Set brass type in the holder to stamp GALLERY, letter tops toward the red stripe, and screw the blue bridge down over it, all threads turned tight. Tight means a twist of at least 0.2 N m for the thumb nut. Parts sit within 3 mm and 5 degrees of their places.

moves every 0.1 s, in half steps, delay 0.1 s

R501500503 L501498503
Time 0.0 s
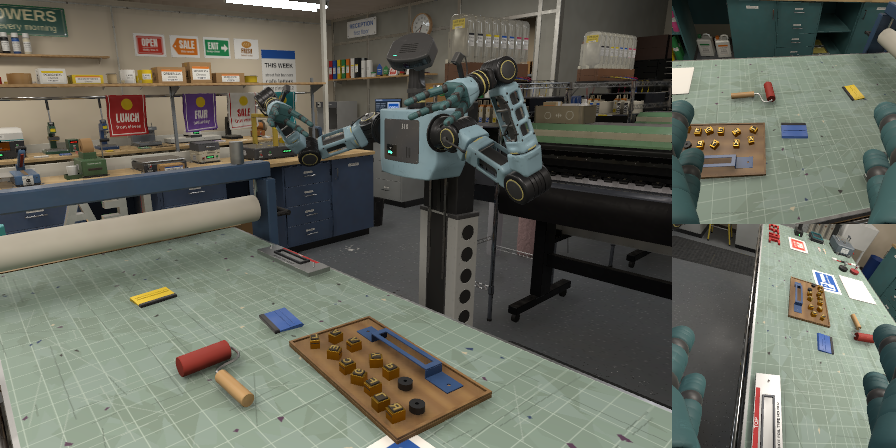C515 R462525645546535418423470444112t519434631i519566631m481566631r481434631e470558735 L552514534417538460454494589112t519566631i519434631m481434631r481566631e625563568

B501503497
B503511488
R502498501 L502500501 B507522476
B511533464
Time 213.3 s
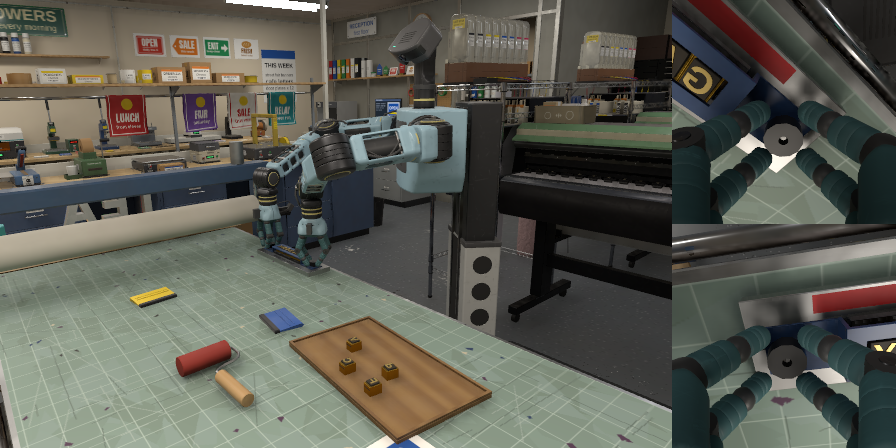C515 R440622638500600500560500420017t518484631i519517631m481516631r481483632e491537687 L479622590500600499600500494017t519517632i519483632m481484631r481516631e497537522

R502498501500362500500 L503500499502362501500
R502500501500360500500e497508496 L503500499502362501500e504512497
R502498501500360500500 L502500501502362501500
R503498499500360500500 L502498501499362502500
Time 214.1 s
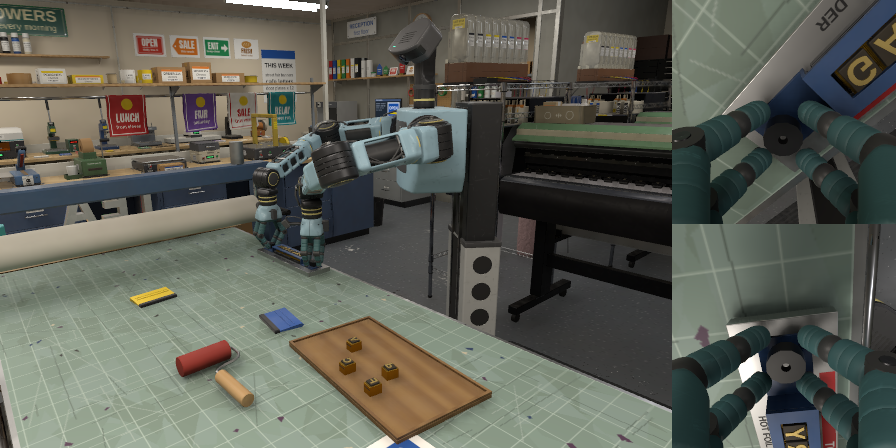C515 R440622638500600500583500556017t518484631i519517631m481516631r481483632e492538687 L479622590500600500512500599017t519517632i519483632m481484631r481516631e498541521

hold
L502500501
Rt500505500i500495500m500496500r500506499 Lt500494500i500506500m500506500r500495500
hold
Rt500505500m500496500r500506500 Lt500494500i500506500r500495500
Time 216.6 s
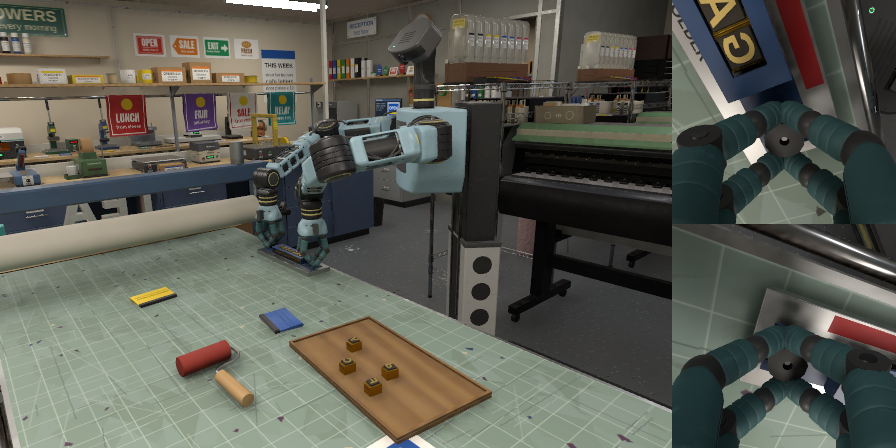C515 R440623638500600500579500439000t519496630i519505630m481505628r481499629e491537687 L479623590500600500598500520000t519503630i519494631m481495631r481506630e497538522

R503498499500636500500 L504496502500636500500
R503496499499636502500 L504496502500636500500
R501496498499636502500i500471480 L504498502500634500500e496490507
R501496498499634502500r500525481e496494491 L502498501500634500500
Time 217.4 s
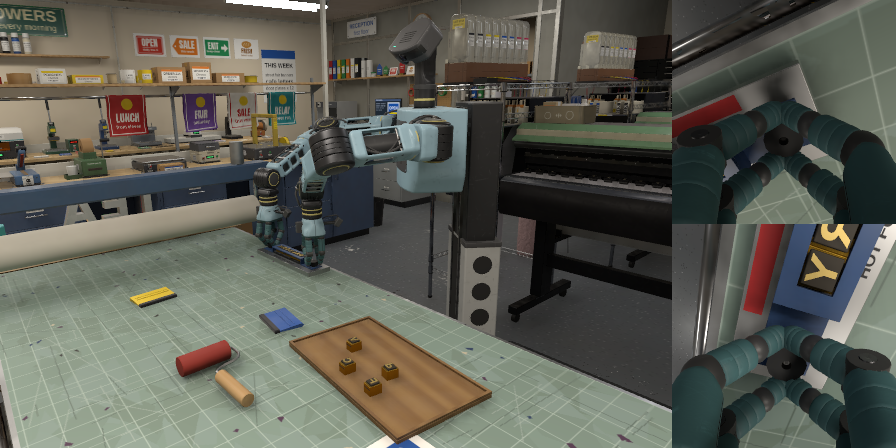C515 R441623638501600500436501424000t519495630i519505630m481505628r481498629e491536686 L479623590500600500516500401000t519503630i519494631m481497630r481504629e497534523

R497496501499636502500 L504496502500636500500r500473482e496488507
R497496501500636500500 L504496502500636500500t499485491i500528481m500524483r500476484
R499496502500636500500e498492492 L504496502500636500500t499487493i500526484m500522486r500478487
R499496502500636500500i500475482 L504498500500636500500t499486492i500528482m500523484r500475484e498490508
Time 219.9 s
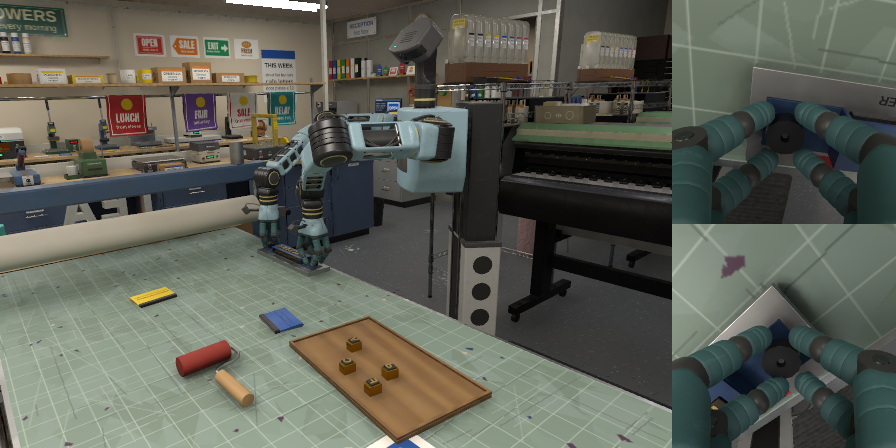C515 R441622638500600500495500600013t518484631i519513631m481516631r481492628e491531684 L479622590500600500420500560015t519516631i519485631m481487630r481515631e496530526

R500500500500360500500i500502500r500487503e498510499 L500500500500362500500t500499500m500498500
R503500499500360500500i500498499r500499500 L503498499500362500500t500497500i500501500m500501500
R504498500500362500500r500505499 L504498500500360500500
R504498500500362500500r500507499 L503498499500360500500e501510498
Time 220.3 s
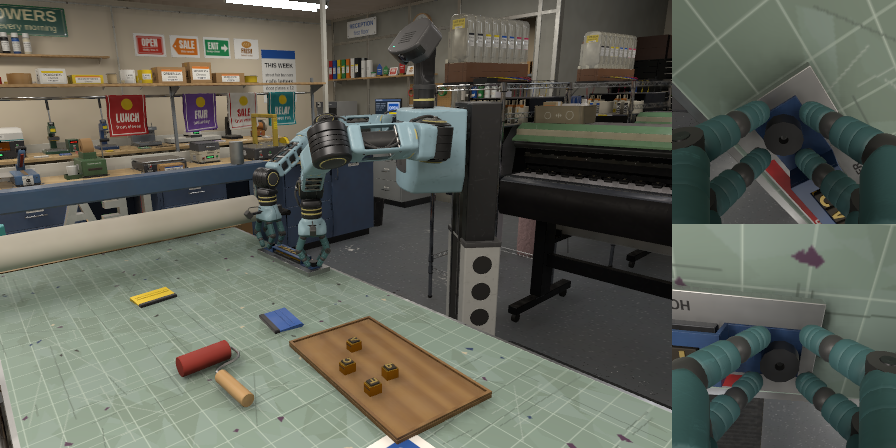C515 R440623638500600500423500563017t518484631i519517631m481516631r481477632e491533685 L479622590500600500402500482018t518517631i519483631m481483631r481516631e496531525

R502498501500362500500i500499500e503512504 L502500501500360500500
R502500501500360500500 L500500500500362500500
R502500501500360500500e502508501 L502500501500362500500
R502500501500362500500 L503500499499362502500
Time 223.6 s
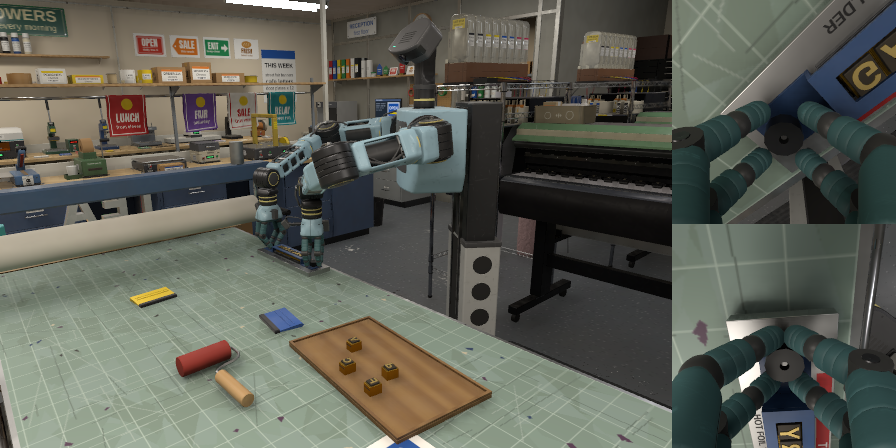C515 R441622638500600500582500557000t518493632i519507631m481511631r481489632e492539688 L479622590500600500510500600017t518516631i519483631m481484631r481516631e498542521

R502498501500522500500t500514491i500478486m500476487r500526486 L504448497
R502498501499540502500t500515491i500477486m500476487r500525486 L502428492e505460482
R501498503499572502500t500516491i500475485m500476486r500525485e499492497 L505410473
R501496503499600502500t500516491i500475484m500477485r500524484 L508406448
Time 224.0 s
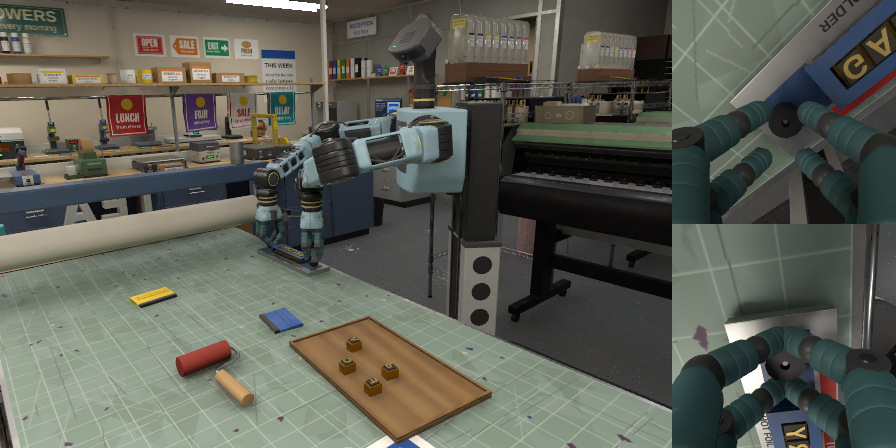C515 R441623637500600500587500548000t519497629i519503629m481504628r481498628e492539688 L479615590500600500510500600017t518516631i519483631m481484631r481516631e499538519

R501496503500620500500t500518490i500474483m500474483r500525483 L512414420
R501496503500628500500i500475482 L515430399
R501498503500630500500m500471481e497500494 L516454388
R501498503500630500500i500476483 L516474383
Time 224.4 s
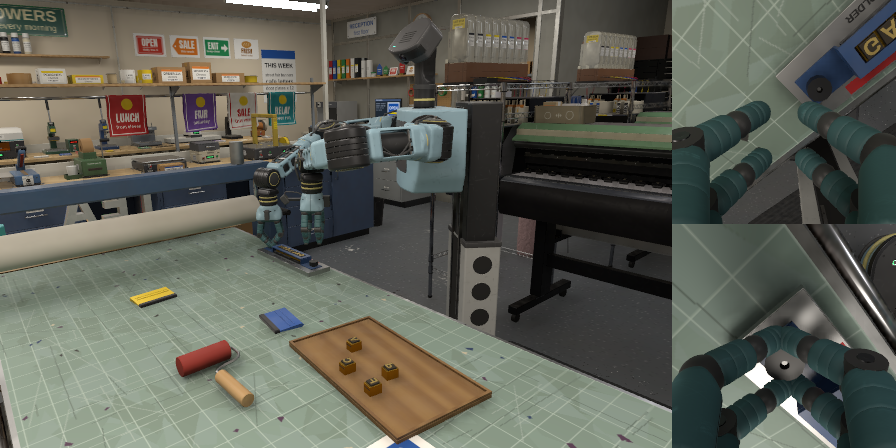C515 R441623637500600500599500488000t519495630i519501628m481508630r481501628e492538688 L481600578499600501510499600017t518516631i519483631m481484631r481516631e507531507

R502498501500630500500t500521487m500466478r500518487 L516490383
R502498501500630500500i500480485r500515489e498492492 L514498382
R502498501500630500500 L515500385
R502502501500630500500 L514500391
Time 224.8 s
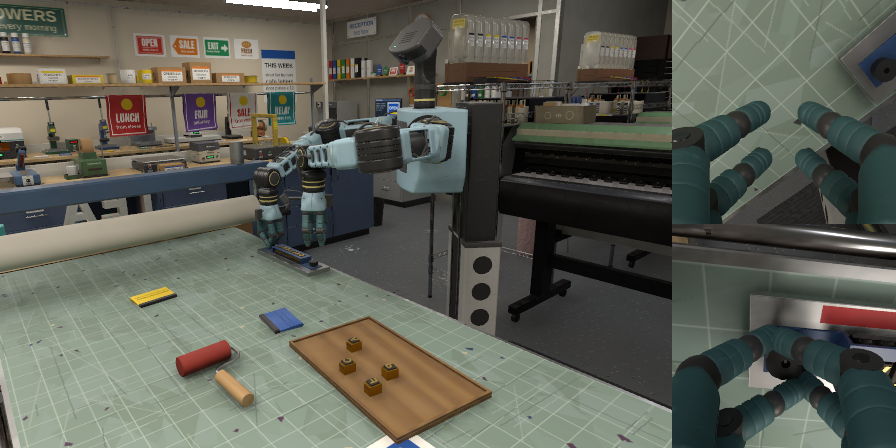C515 R441622638500600500563500423000t519491631i519498627m481514632r481507624e492537688 L483597558499600501510499600017t518516631i519483631m481484631r481516631e523531493

R501504498500630500500 L511500413
R502504496498630499500i500480486e498498492 L507500438
R501506498498628499500m500467479r500517487 L502502467
R500506500498628499500t500519490i500487492m500475486r500510493 L501500487
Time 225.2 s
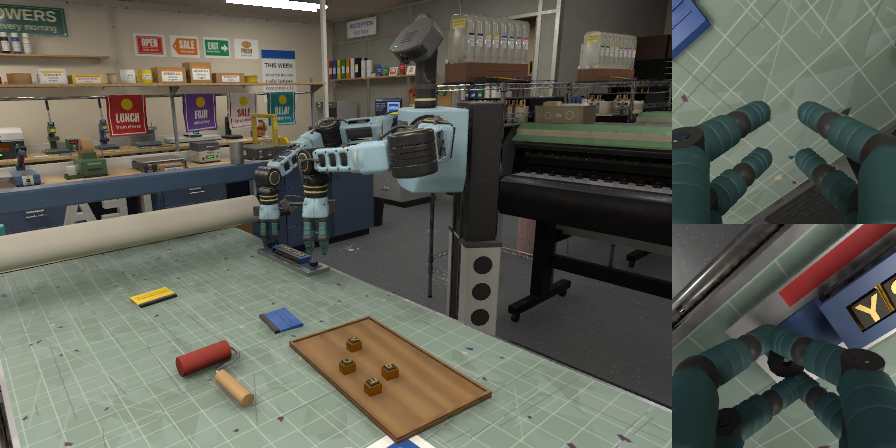C515 R441622638499600500492500400000t519490632i519498626m481511631r481505625e491536687 L485597542500600501510499600017t518516631i519483631m481484631r481516631e537532487

R498506504500628500500t500512495i500495497m500484492r500501498
R498504504500628500500t500505498i500506502m500494497r500492503e498496492
R500504504500630500500t499505499i500507503m500494498r500490504
R501504503500622500500t500504499i500507502m500495498r500491504
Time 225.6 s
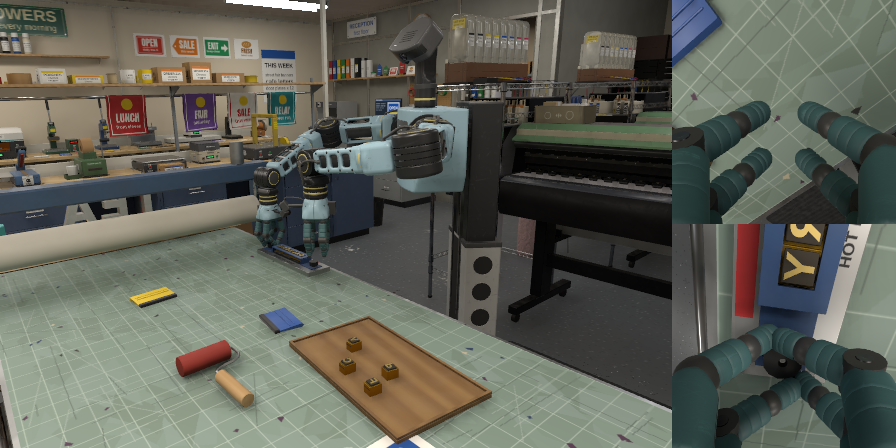C515 R441622637500600500426500433000t519490632i519499626m481513632r481505624e491536686 L485597540500600500510500600017t518516631i519483631m481484631r481516631e538532486

R501506503500586500500r500491504
R503504504500544500500t500511495i500492496m500483492r500503499
R505504503500514500500t500519490i500480488m500472484r500513492
Rt499522487i500475484m500468479r500519488
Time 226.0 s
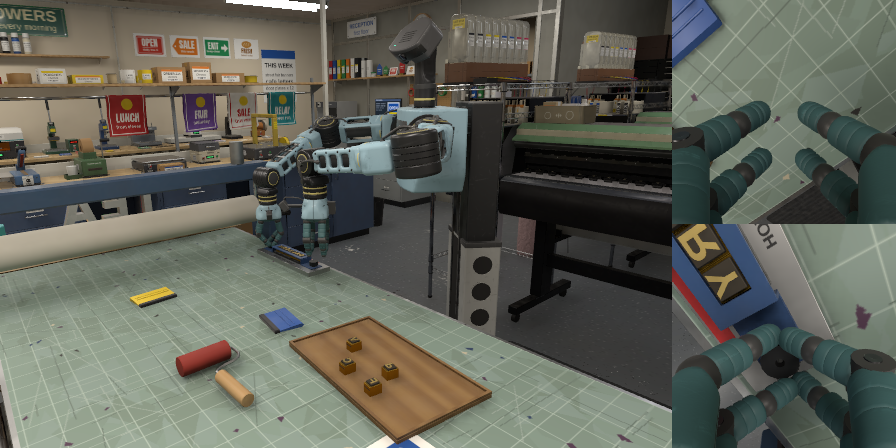C515 R440622637500600500401500483000t519492631i519504627m481512632r481502625e491535686 L485597540500600500510500600017t518516631i519483631m481484631r481516631e538532486

hold
hold
Rm500468480
Rt500502501i500504504m500496500r500492507
L502498505
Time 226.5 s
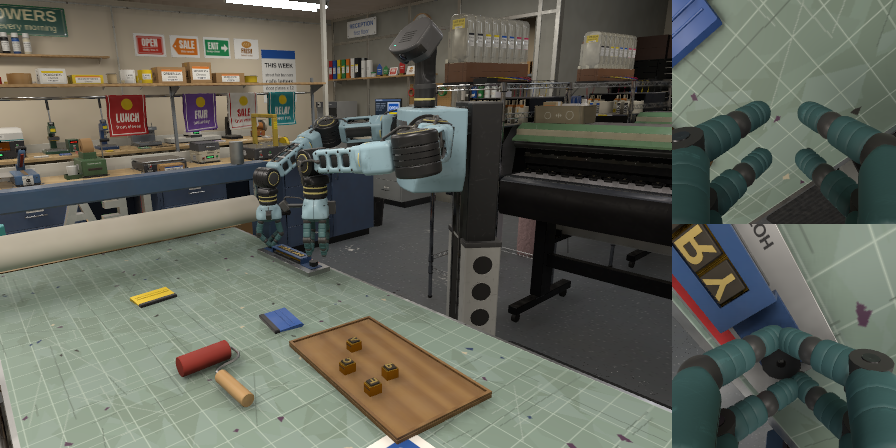C515 R440622637500600500401500485000t519494630i519503627m481511631r481503624e491535686 L485597540500600500510500600017t518516631i519483631m481484631r481516631e538532486

Ri500502503m500494499r500493506
Ri500499502m500491498
Rt499511494i500490495m500482491r500503499 L501500503
Rt499519489i500478487m500470483r500514492
Rt499525485i500471479m500463475r500522485
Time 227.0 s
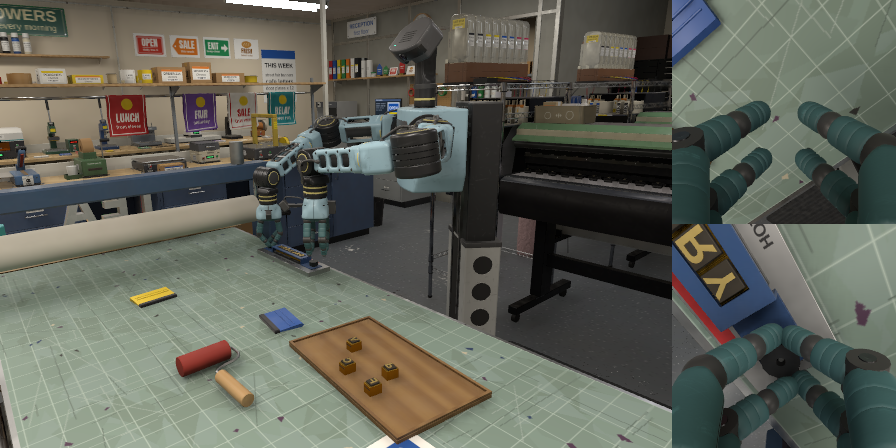C515 R440622638500600500401500485000t519493632i519505631m481512633r481503627e491535686 L485597540500600500510500600017t518516631i519483631m481484631r481516631e538532486

Rt499519488i500475483m500467479r500518488
R504504502500496500500t500506495i500488492m500481489r500504497
R504504502500470500500t500491501i500505500m500499497r500487504
R504504502500428500500t500487501i500511501m500505498r500481505e499502497
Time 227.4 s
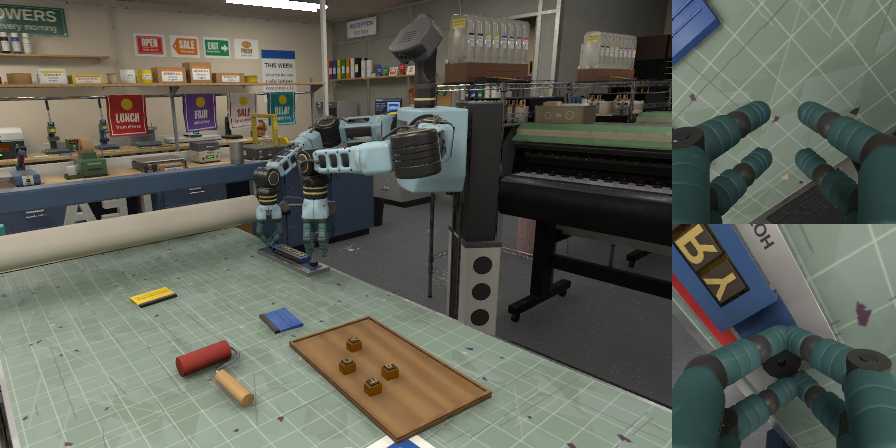C515 R440622637500600500401500484000t519497629i519505629m481511632r481503626e491535686 L485597540500600500510500600017t518516631i519483631m481484631r481516631e538532486

R505502503500390500500t499485503i500513503m500505499r500482506
R507504504501370498500t499484504i500511502r500482506
R505500503500364500500t499489502i500505501r500484504e500508500
R504500502500364500500t500498500i500501500r500494501
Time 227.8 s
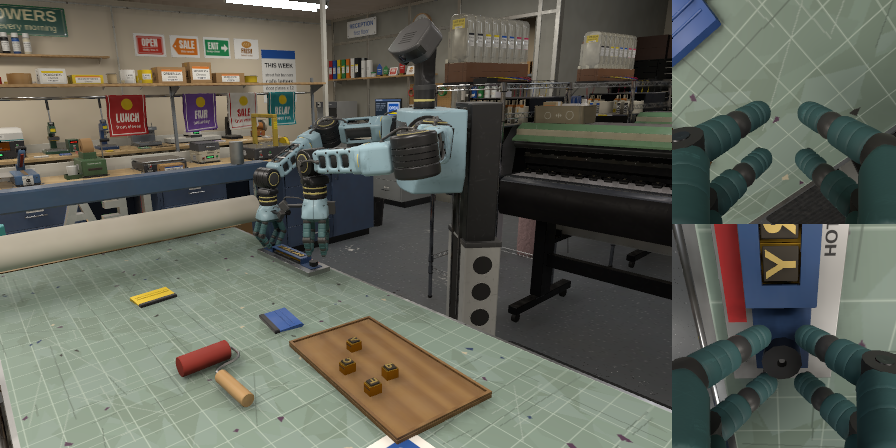C515 R440622638500600500429500430017t519483631i519516631m481515631r481485631e491536687 L485597541500600500510500600017t518516631i519483631m481484631r481516631e538532486

R502498501500364500500t500502500r500500499
R502500501500364500500r500503499e500510500
R501498503500364500500
R502498501500366500500r500502500e501502498
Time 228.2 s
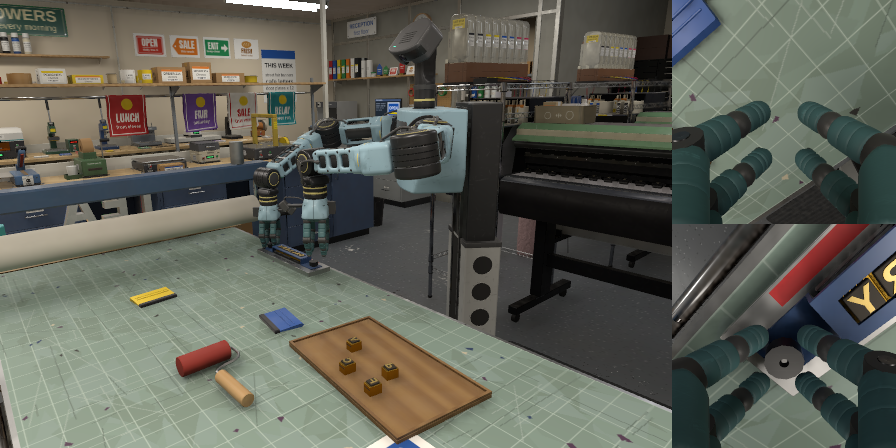C515 R441623638500600500501500400017t519483632i519516631m481516631r481482631e491537687 L485597540500600500510500600017t518516631i519483631m481484631r481516631e538532486

R504498502500366500500
R504500502500366500500
R504500502500364500500e499504497
R501500503502364501500
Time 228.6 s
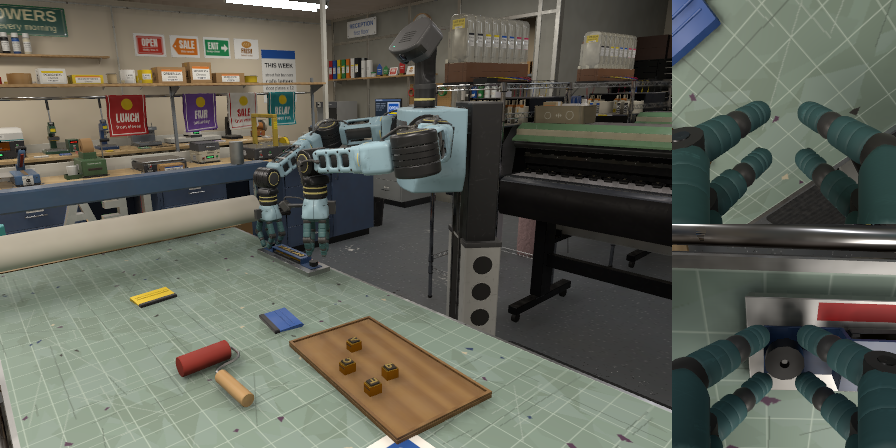C515 R441622638500600499573499431017t519483632i519516631m481516631r481484631e492538687 L485597541500600500510500600017t518516631i519483631m481484631r481516631e538532486

R502498501502364501500
R502500501500366500500
R502498501500366500500e502506501
R501500503500366500500
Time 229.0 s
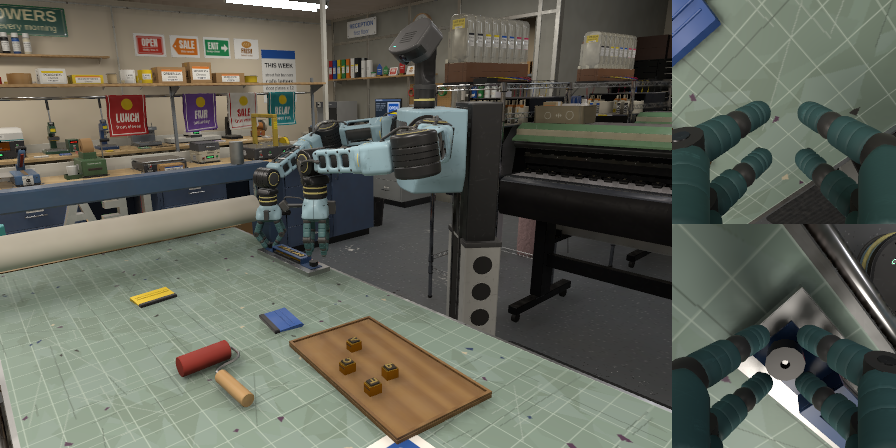C515 R441622637500600500600500505017t519483632i519516631m481516631r481484631e492538687 L485597540500600500510500600017t518516631i519483631m481484631r481516631e538532486

R504498502500388500500
R504500502500432500500
hold
hold
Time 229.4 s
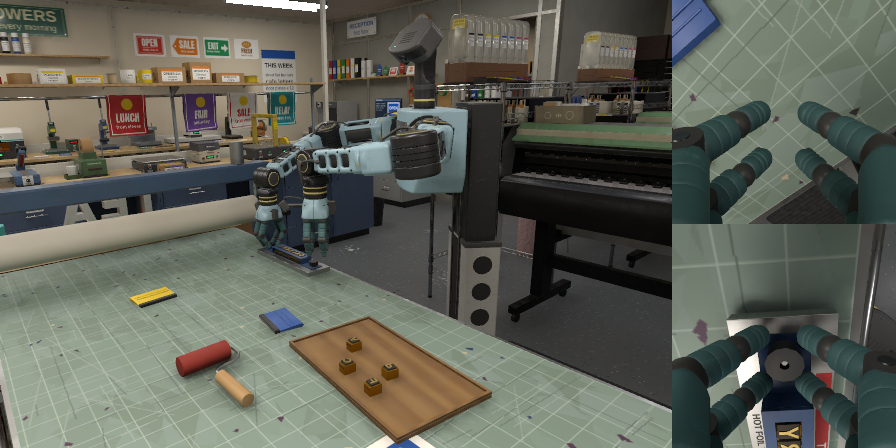C515 R441622638500600500580500560017t519483632i519516631m481516631r481484631e492539688 L485597541500600500510500600017t518516631i519483631m481484631r481516631e538532486

R502498501
Re498494495
hold
hold
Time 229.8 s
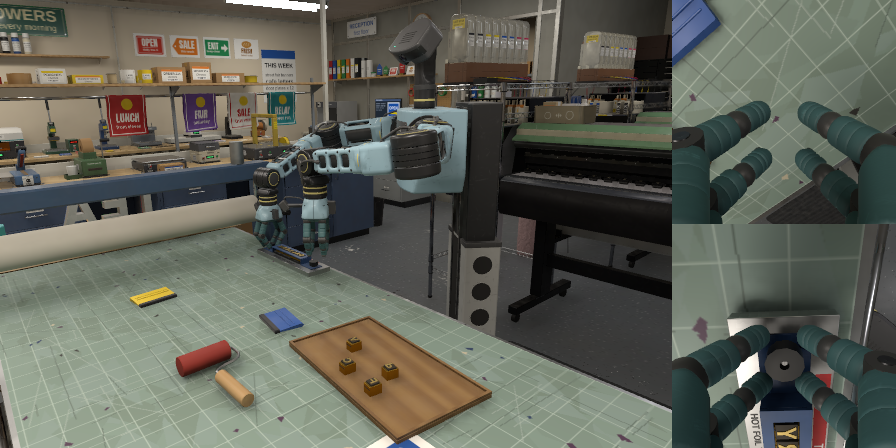C515 R441622638500600500580500560017t519483632i519516631m481516631r481484631e492539688 L485597541500600500510500600017t518516631i519483631m481484631r481516631e538532486

hold
R501500503t500506499i500495500m500495500r500505500
R500500504
R500500504500502500500t500506500i500495500m500495500r500505500
R503498504500508500500t500505500i500495500m500495500r500505500
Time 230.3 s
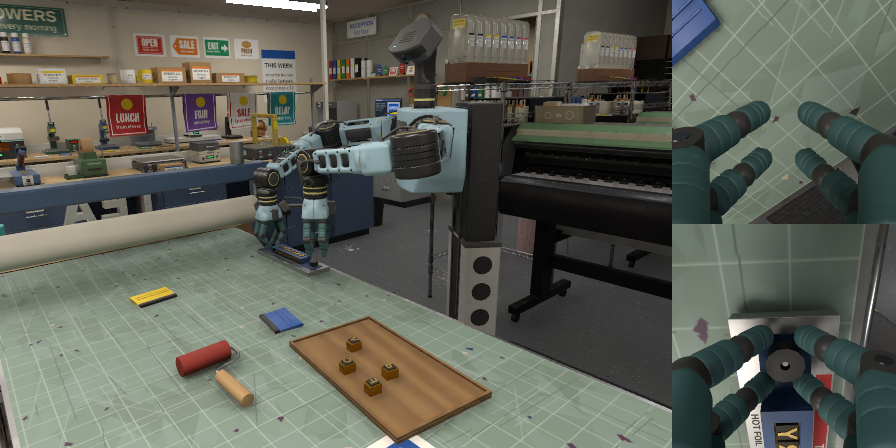C515 R440623638500600500580500560010t519487631i519513631m481513631r481487631e492539687 L485597541500600500510500600017t518516631i519483631m481484631r481516631e538532486

R504498502500522500500t500505500i500495500m500500499r500503500
R502498501499540502500t500505500i500495500m500500499r500500499
R501500503499572502500t500504500i500495500
R501500503500600500500t500502499i500496498m500493498r500506498e501500498
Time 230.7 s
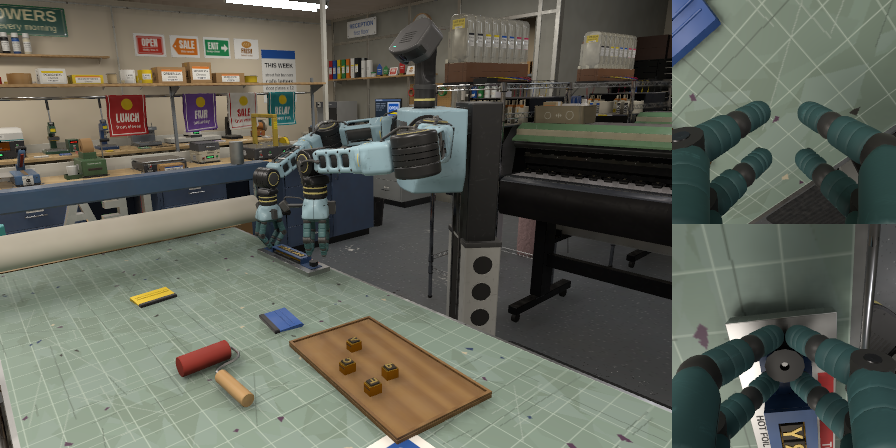C515 R440622638500600500586500551000t519493631i519508631m481513631r481489632e492539688 L485597540500600500510500600017t518516631i519483631m481484631r481516631e538532486

R502500501500618500500t500508495i500486492m500482493r500516493
R502498501500624500500t500503498i500494497m500491498r500508498e498496495
R501498503500626500500t500504497i500492496m500490496r500508497 L502498501
R503498504500628500500t500513493i500481489m500481490r500517491e498492495
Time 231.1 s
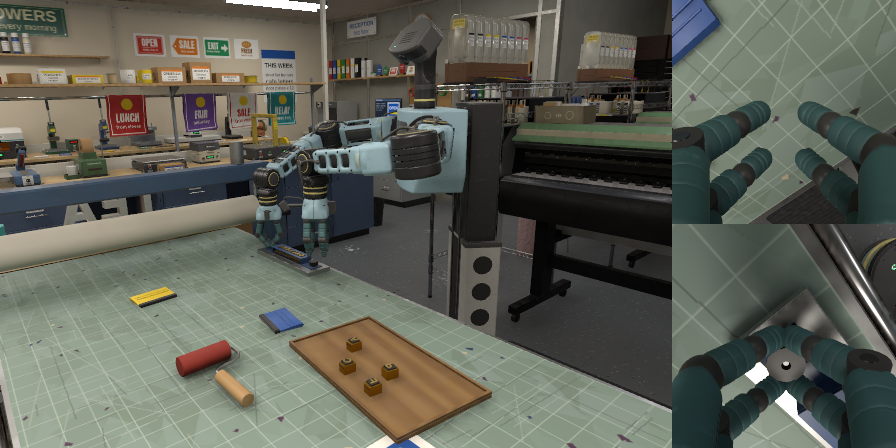C515 R440623638500600500600500490000t519494630i519506630m481508630r481495629e492539687 L485597540500600500510500600017t518516631i519483631m481484631r481516631e538532486

R501496503500628500500t500518490i500476484m500472483r500524485
R501496503499628502500t500517491i500479486m500474485r500520487
R502496501499628502500t500515492i500482489m500478487r500514491e499494497
R502496501499630502500t500519490i500481488m500472484r500514491
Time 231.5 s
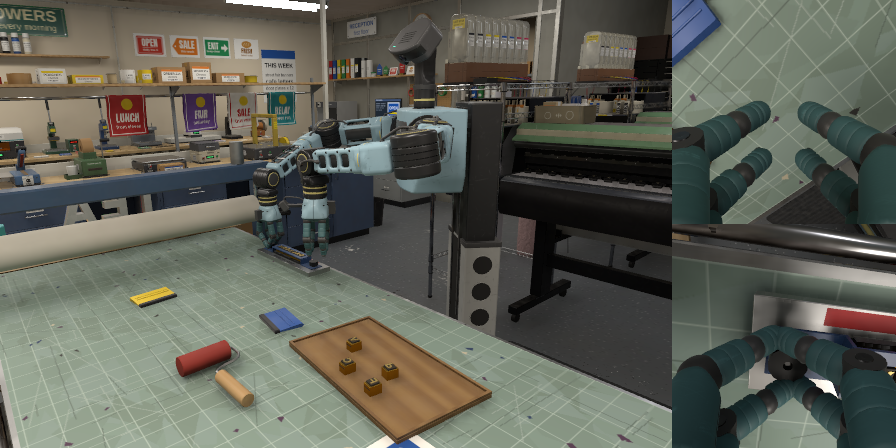C515 R440623638500600500566500425000t519492631i519500628m481509631r481503626e491538687 L485597541500600500510500600017t518516631i519483631m481484631r481516631e538532486

R500498500500632500500t500523487i500480485m500468480r500514489
R498498499500632500500t500526486i500482486m500465478r500514489e498498492
R499502497498630499500
R498504495498630499500e497498489
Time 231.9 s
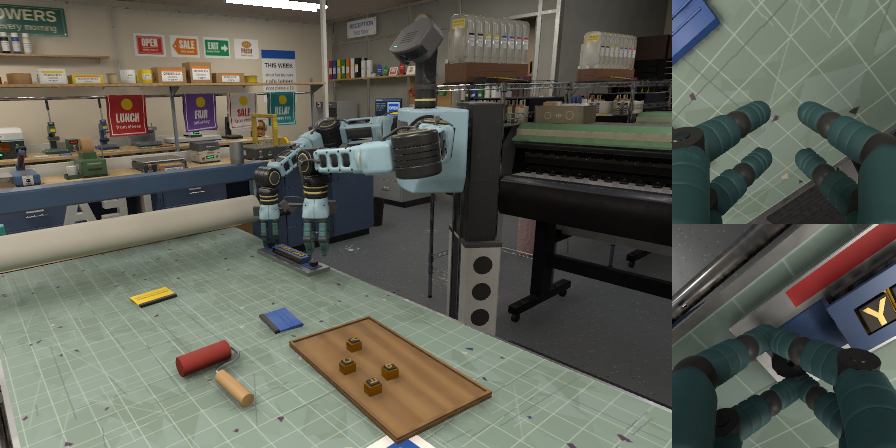C515 R441622639499600500496500400000t519489632i519496626m481510631r481505625e492537687 L485597541500600500510500600017t518516631i519483631m481484631r481516631e538532486

R497504496500630500500m500469480
R497504496500630500500t500520490i500489492m500476486r500510493
R496504495499628502500t500513495i500498498m500486493r500501499e496498491
R494504499499622502500t500506498i500507502m500497498r500492503
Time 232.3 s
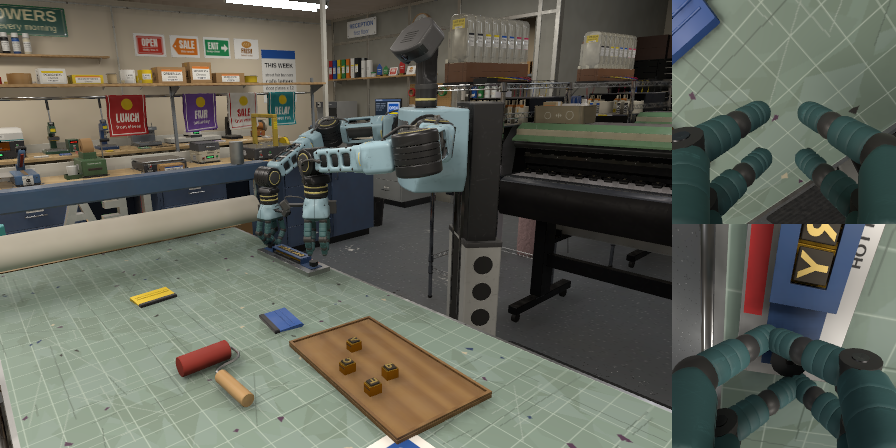C515 R441622638500600500428500431000t519489632i519497626m481509631r481503626e491536687 L485597541500600500510500600017t518516631i519483631m481484631r481516631e538532487

R496506503500586500500t500505499i500508503m500498499r500491503
R500506504500546500500t500504499m500498499r500490504
Rt500507497i500498499m500491496r500497501
Rt499516492i500486492m500478488r500508495
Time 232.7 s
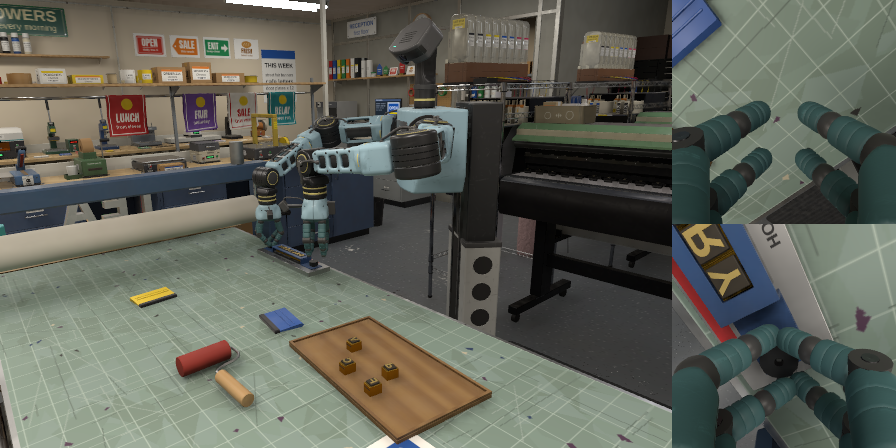C515 R440622637500600500402500479000t519490632i519503628m481511632r481501625e491535686 L485597540500600500510500600017t518516631i519483631m481484631r481516631e538532486

Rt499523487i500476484m500468479r500518488
hold
Rt500513492i500486491m500479487r500509495
Rt500497499i500506501m500499497r500490504
Rt500485501i500520504m500513501r500477507
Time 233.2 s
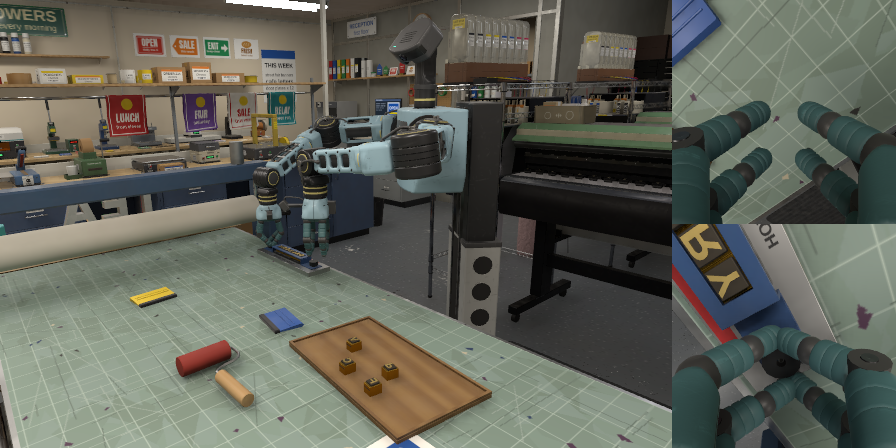C515 R440622638500600500402500481000t519492631i519502627m481509631r481501624e491535686 L485597540500600500510500600017t518516631i519483631m481484631r481516631e538532486

Rt500485501i500521505m500514501r500476507
Rt500487501i500521505m500512501r500478506
Rt500495500i500511502
Ri500504500r500496501
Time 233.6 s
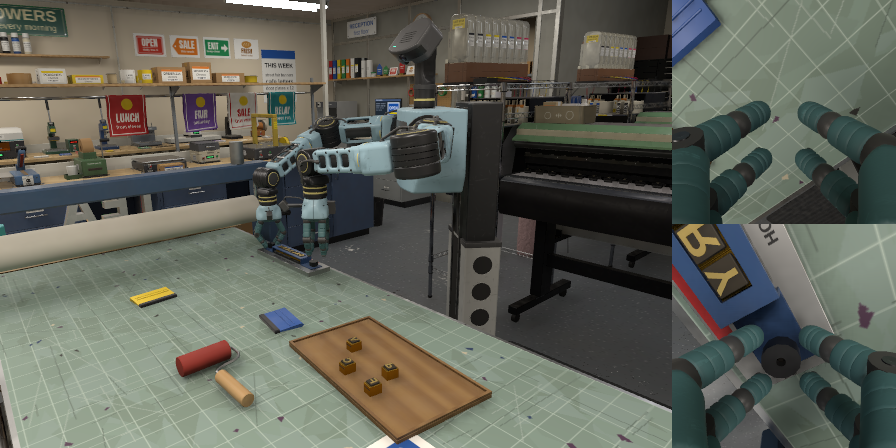C515 R440622638500600500402500481026t519478631i519520631m481521631r481481630e491535686 L485597541500600500510500600017t518516631i519483631m481484631r481516631e538532486

Rr500499500
R502498501i500499500
R502496501i500499500
R502488501
R504478502
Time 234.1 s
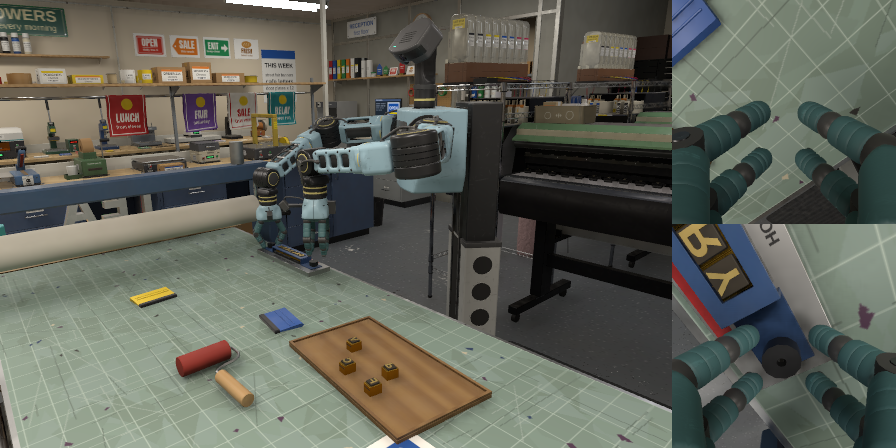C515 R440622638500600500402500481031t519477631i519524631m481523631r481477631e491535686 L485597540500600500510500600017t518516631i519483631m481484631r481516631e538532486

R504468500500496500500
R506464497500486500500e500478504
R515468485500460500500e501478498
R526478473500430500500e500482496
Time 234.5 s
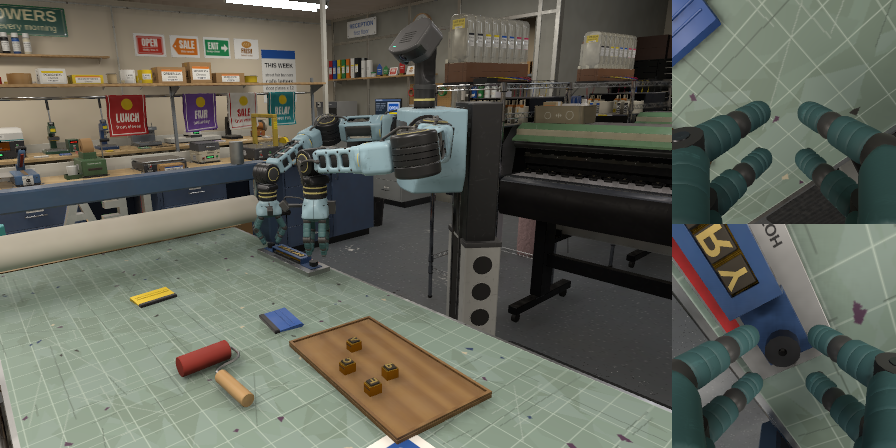C515 R441618637500600500402500478030t519477631i519523631m481523631r481477631e491533687 L485597540500600500510500600017t518516631i519483631m481484631r481516631e538532486

R536488460500400500500
R542494452500382500500
R545498447500372500500e496502482
R548498446500368500500e495500479
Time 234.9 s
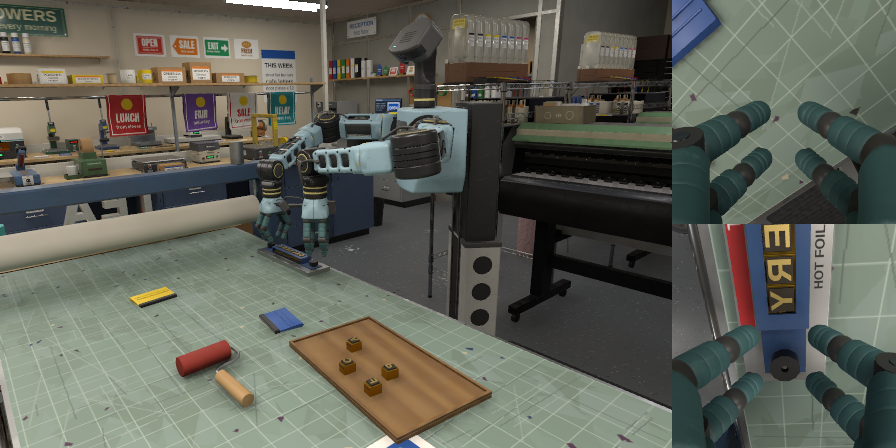C515 R446615632500600500426500433030t519477631i519523631m481523631r481477631e491531686 L485597540500600500510500600017t518516631i519483631m481484631r481516631e538532486

R548500446500366500500e494502474
R548500446500366500500e495508477
R548500446500366500500e496508475
R547498448500368500500e495508472
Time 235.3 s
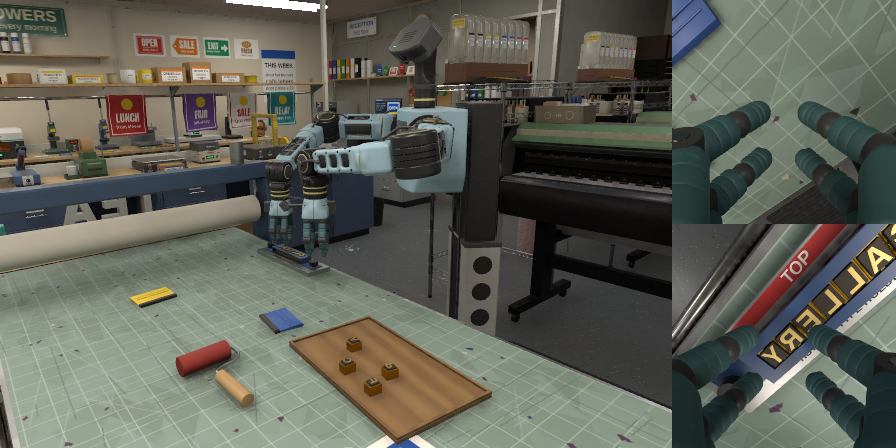C515 R453615622500600500496500400030t519477631i519523631m481523631r481477631e490531683 L485597540500600500510500600017t518516631i519483631m481484631r481516631e538532486

R547498448501368498500e495506468
R547498448501368498500e496506466
R548500446500366500500e496506466
R548500446498366499500e498508462
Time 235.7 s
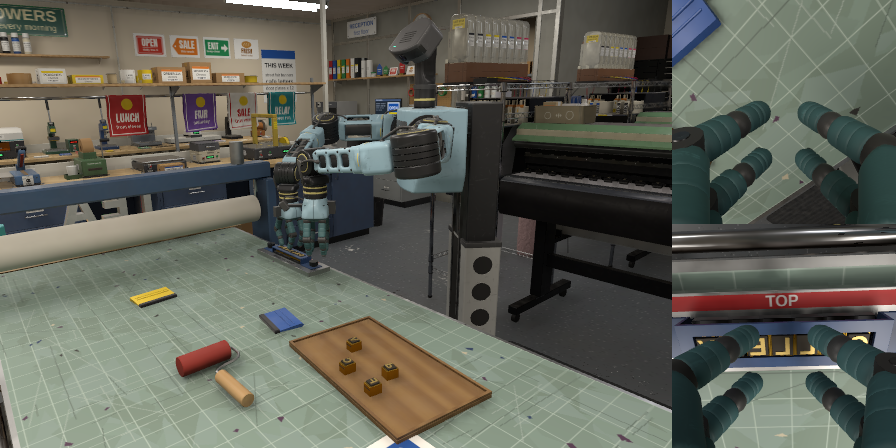C515 R461615612500600500568500427030t519477631i519523631m481523631r481477631e490532678 L485597540500600500510500600017t518516631i519483631m481484631r481516631e538532486

R548498446498366499500e498504462
R547498448500366500500e498504462
R547498448500366500500e500506459
R547500448500368500500e501508457
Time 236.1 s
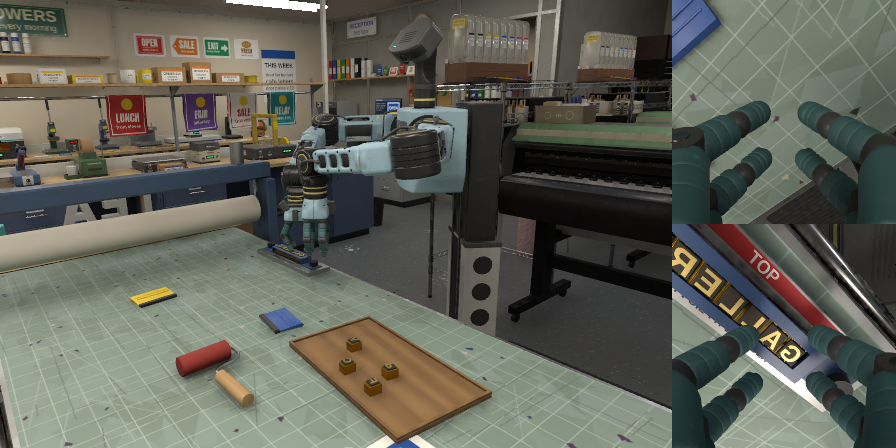C515 R469615603500600500600500498030t519477631i519523631m481523631r481477631e489532672 L485597540500600500510500600017t518516631i519483631m481484631r481516631e538532486

R545500447500370500500e502508458
R543500451500378500500e503510461
R535506462498402499500e502510467 Le497494501
R525512475498432499500
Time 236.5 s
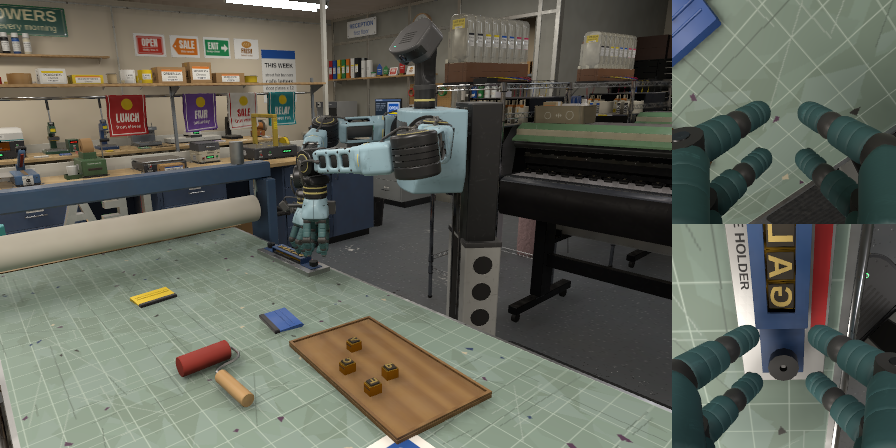C515 R476615593500600500573500569030t519477631i519523631m481523631r481477631e489533664 L485597540500600500510500600017t518516631i519483631m481484631r481516631e538532486

R513512489498462499500
hold
hold
hold
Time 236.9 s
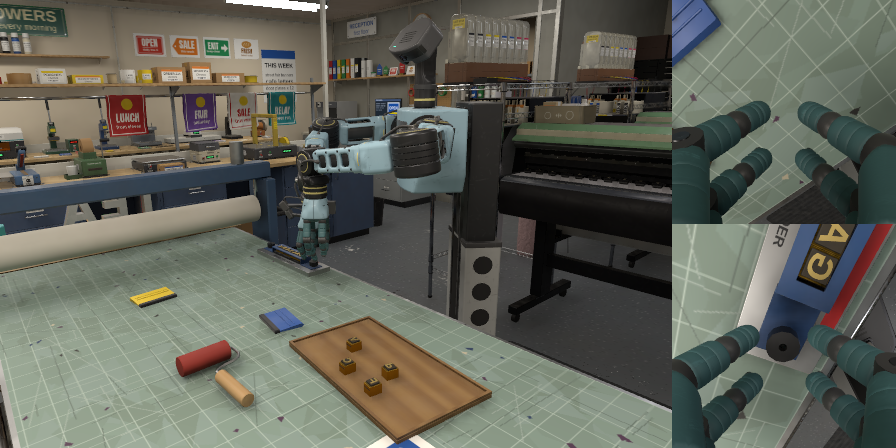C515 R479617590500600500548500588030t519477631i519523631m481523631r481477631e490535661 L485597540500600500510500600017t518516631i519483631m481484631r481516631e538532487

hold
R502500501499490502500t500505500i500495500m500495500r500505500
R499504502500478500500
R499516502500466500500t500505500i500495500m500495500r500505500
R498524504500462500500t500501500i500499500m500499500r500501500
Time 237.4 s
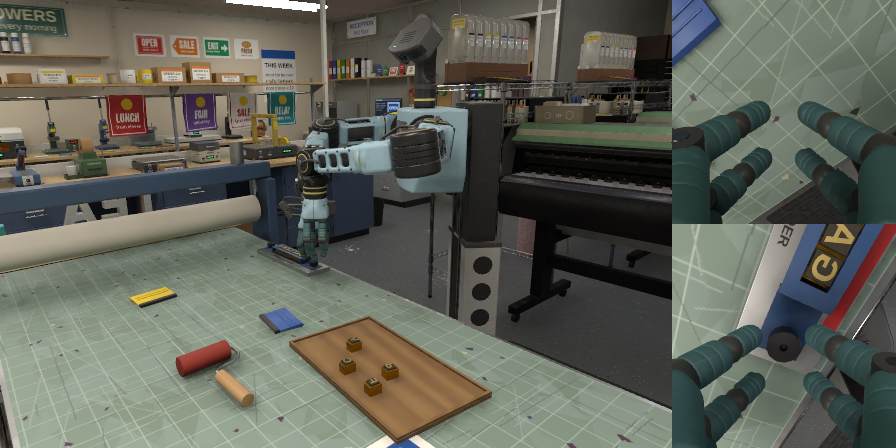C515 R479617590500600500543500590024t519480631i519520631m481521631r481479631e490535661 L485597540500600500510500600017t518516631i519483631m481484631r481516631e538532487

R499526502499472502500t500506498i500490497m500490497r500509497
R501522503499484502500t500502500i500498500m500497500r500503500
R502514501t500507498i500490497m500490497r500510497
Rt500498501i500502501m500502501r500498501
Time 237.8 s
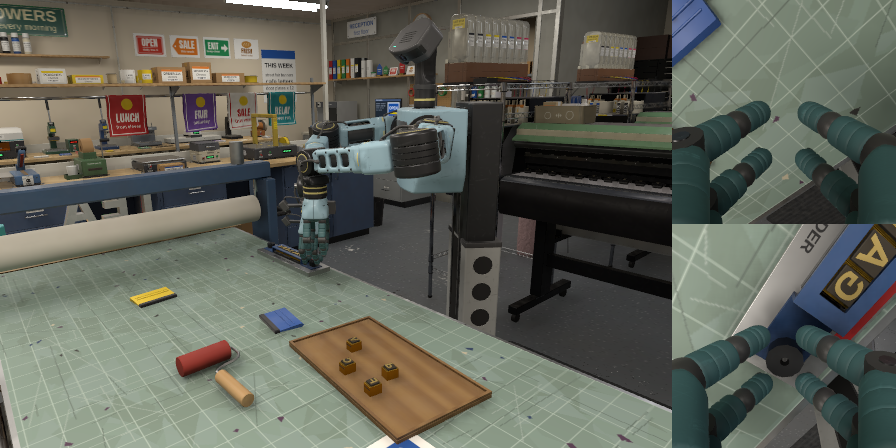C515 R479621590500600500527500596013t519485630i519514630m481514630r481485630e490538661 L485597540500600500510500600017t518516631i519483631m481484631r481516631e538532487

Rt500499501r500498501
hold
hold
Rt500505500i500496501m500496501r500504501
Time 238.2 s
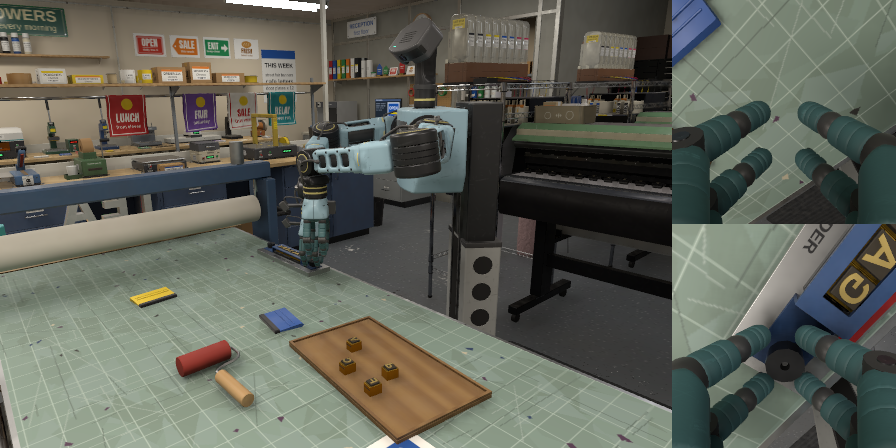C515 R479622590500600500526500597015t519484631i519515631m481515631r481485631e490538660 L485597540500600500510500600017t518516631i519483631m481484631r481516631e538532487

Ri500496500
R500498504t500506500i500495500r500505500
Rt500505500i500494500m500494500r500506500
Rt500505500m500494500r500506500
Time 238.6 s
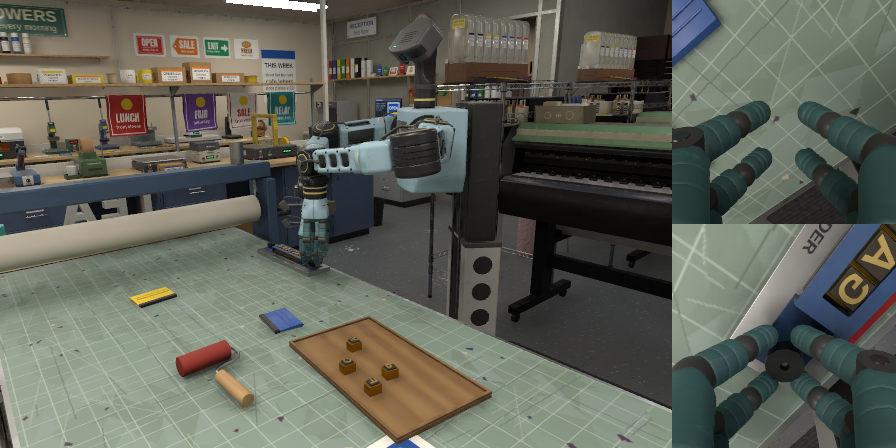C515 R479622590500600500526500597006t519489631i519512631m481512632r481488631e490538660 L485597540500600500510500600017t518516631i519483631m481484631r481516631e538532487

Rt500506500i500495500m500499500
R501500503500502500500t500501500i500499500m500497499r500503499
R501500503500506500500t500505497i500492496m500489495r500511495
R501500503500516500500t500511493i500481489m500477488r500522488
